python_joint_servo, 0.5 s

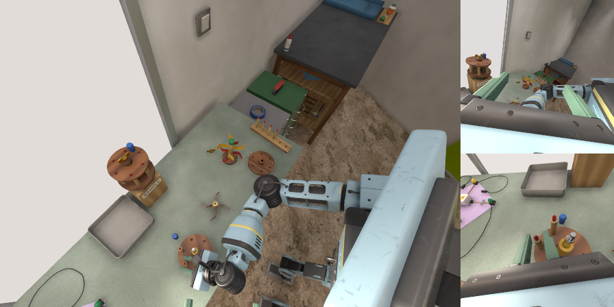R joints 84 3 -84 94 13 -88 -100, 547 75 915, 77 5 -64, 9 -100 2, 24. L joints 81 54 -23 130 -72 49 3, 399 118 1297, 28 -95 -12, -95 -29 10, 110. Torso joints 449. Base. Camera 424 75 1757, 13 -50 -86, -94 -34 5
right.servo_j([1.458, 0.060, -1.459, 1.634, 0.219, -1.543, -1.747])
right.gripper.move(0.024)
left.servo_j([1.421, 0.946, -0.401, 2.264, -1.253, 0.862, 0.049])
left.gripper.move(0.110)
torso.move(0.449)
base.move(0.000, 0.000, 0.000)

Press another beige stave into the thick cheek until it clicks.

right.servo_j([1.546, 0.153, -1.342, 1.842, 0.326, -1.752, -1.767])
left.servo_j([1.422, 0.946, -0.402, 2.264, -1.255, 0.862, 0.051])
